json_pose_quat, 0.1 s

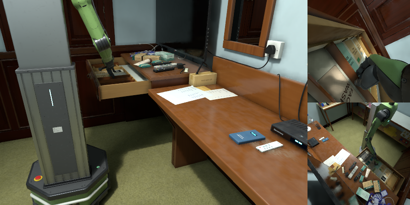R 434 -380 719, 19 -37 -91, 98 15 15, 0, tips 15 40 124, 23 54 125, 7 54 125, -10 43 56. Base. Camera -1307 -205 1226, 88 -26 -39, -29 -96 0
{"arm": {"position": [0.434, -0.380, 0.719], "rotation": [0.200, 0.646, 0.732, -0.077], "gripper": 0.000, "thumb": [0.015, 0.040, 0.124], "index": [0.023, 0.054, 0.125], "middle": [0.007, 0.054, 0.125], "ring": [-0.010, 0.043, 0.056]}, "base": [0.000, 0.000, 0.000]}

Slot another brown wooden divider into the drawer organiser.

{"arm": {"position": [0.434, -0.380, 0.716], "rotation": [0.201, 0.646, 0.732, -0.078], "thumb": [0.016, 0.054, 0.119], "index": [0.022, 0.046, 0.122], "middle": [0.005, 0.046, 0.121]}}
